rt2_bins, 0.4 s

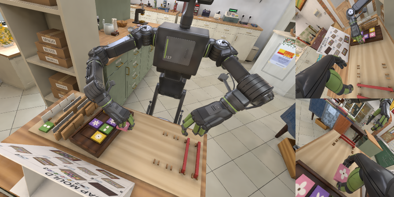R 521 -144 98, -2 9 -100, 4 99 9, 51, tips 15 12 124, 23 79 125, 7 78 126, -10 42 56, -22 42 51. L 557 156 250, 0 0 -100, -47 88 0, 60, tips 15 -9 125, 24 -84 125, 6 -84 126, -10 -40 66, -21 -39 59. Base. Camera 926 52 647, -75 -18 -64, -31 95 10

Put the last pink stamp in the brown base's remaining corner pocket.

0 154 60 124 141 134 117 158 128 128 128 128 128 128 128 128 128 128 128 128 128 128 128 128 128 128 128 128 128 93 128 128 128 128 128 128 128 128 128 128 128 128 128 128 128 128 128 128
